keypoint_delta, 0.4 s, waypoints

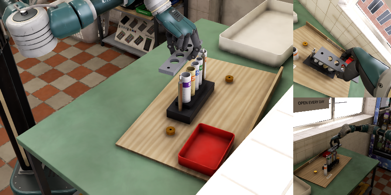R 74 532 888, -1 100 -1, 87 0 -50, 41, tips 15 19 124, 23 74 125, 7 74 125, -10 43 56, -22 41 51. Base. Camera 748, -3 61 79, 100 5 0

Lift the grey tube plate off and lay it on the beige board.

R426538459511499492486499507t501521495i499490498m500489497r500500500l500500500 B500500500
